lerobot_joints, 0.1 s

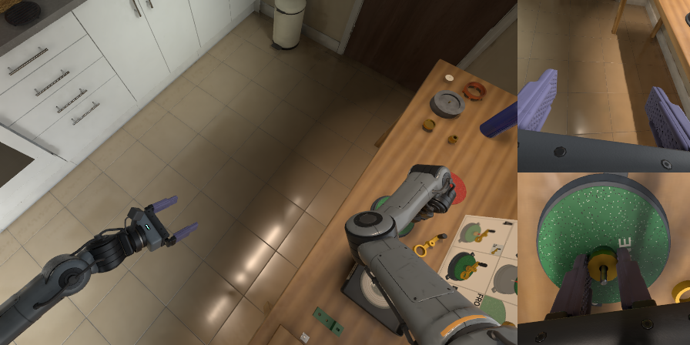R joints 37 -4 77 68 69 -50 69, 342 -526 51, 0 0 -100, -44 -90 0, 29. L joints -1 66 -43 113 -13 5 -138, 395 192 219, 47 -73 -50, -83 -56 4, 94. Torso joints 583. Camera 216 -7 930, 37 -5 -93, -12 -99 0
{"right_j1.pos": 36.6, "right_j2.pos": -4.3, "right_j3.pos": 76.5, "right_j4.pos": 68.2, "right_j5.pos": 69.3, "right_j6.pos": -50.4, "right_j7.pos": 68.6, "right_grip.pos": 31, "left_j1.pos": -0.7, "left_j2.pos": 65.6, "left_j3.pos": -42.9, "left_j4.pos": 112.9, "left_j5.pos": -13.2, "left_j6.pos": 5.1, "left_j7.pos": -138.3, "left_grip.pos": 100, "t1.pos": 582.9}

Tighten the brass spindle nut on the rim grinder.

{"right_j1.pos": 37.7, "right_j2.pos": -4.3, "right_j3.pos": 78.0, "right_j4.pos": 68.1, "right_j5.pos": 69.2, "right_j6.pos": -49.1, "right_j7.pos": 72.8, "right_grip.pos": 0, "left_j1.pos": -0.7, "left_j2.pos": 65.6, "left_j3.pos": -42.9, "left_j4.pos": 112.9, "left_j5.pos": -13.2, "left_j6.pos": 5.1, "left_j7.pos": -138.3, "left_grip.pos": 100, "t1.pos": 582.8}
